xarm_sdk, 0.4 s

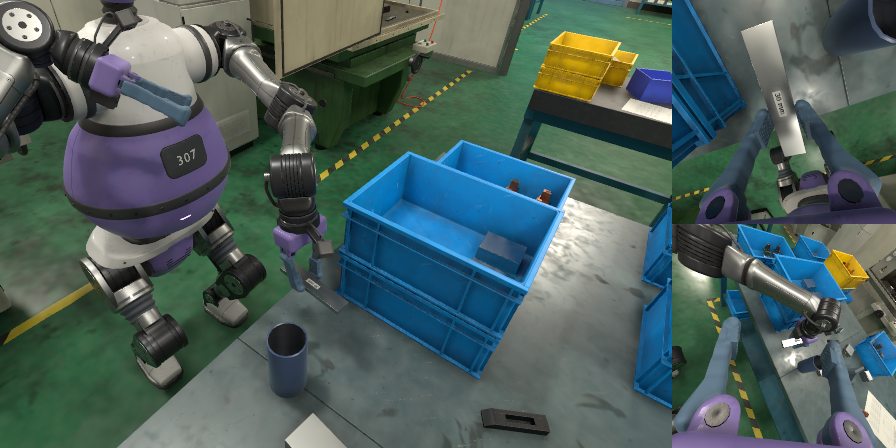R 374 -121 395, 61 61 -50, 78 -59 23, 100. L 604 -82 125, 15 -2 -99, -13 -99 0, 29. Camera 917 -476 669, -42 65 -64, 81 59 6
right.set_servo_cartesian([374.1, -121.0, 395.1, 154.9, -56.7, 74.4])
right.set_gripper_position(850)
left.set_servo_cartesian([604.3, -82.2, 124.9, -179.9, -8.8, -7.2])
left.set_gripper_position(247)

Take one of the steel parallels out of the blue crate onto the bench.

right.set_servo_cartesian([373.7, -120.7, 395.5, 154.8, -56.7, 74.5])
left.set_servo_cartesian([604.6, -82.4, 34.8, -179.8, -8.2, -7.1])
left.set_gripper_position(0)
